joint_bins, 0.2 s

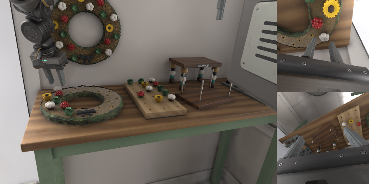R joints 144 -5 -131 104 -33 43 -159, 457 -14 334, 0 0 -100, 0 100 0, 110. L joints 94 57 -120 68 -45 11 92, 614 557 73, 33 -8 -94, 26 97 0, 36. Torso joints 744. Camera -120 323 328, 92 -10 -37, -8 -100 5

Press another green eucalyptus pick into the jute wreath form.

128 128 128 127 128 130 127 255 135 123 124 144 127 119 145 89 126
